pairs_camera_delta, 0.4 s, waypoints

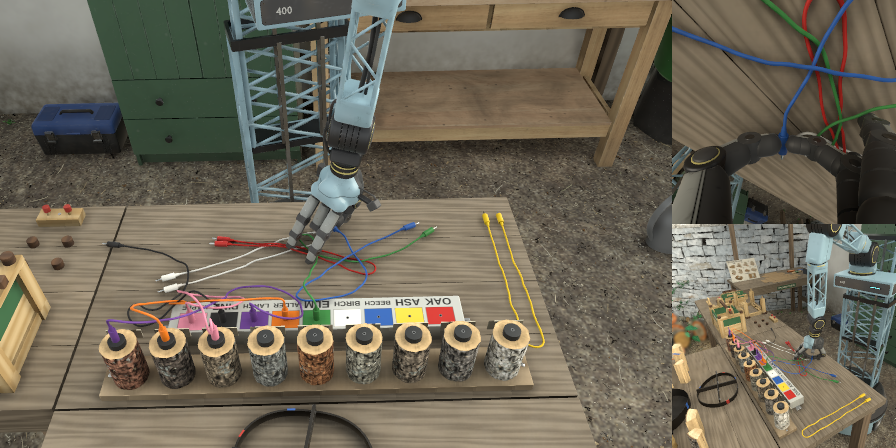R -9 10 1349, -14 70 70, -66 46 -60, 4, tips 0 -15 157, 30 103 173, 0 12 160, -30 101 174. Camera 1751, -1 -73 -69

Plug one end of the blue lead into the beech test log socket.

position x=-2 y=-77 z=-74 rotation rx=-2.1 ry=+1.0 rz=+2.5 grip=-4 thumb thumb_x=+0 thumb_y=+19 thumb_z=-12 index index_x=+0 index_y=-5 index_z=+2 middle middle_x=+0 middle_y=-32 middle_z=-24 ring ring_x=+0 ring_y=-2 ring_z=+1
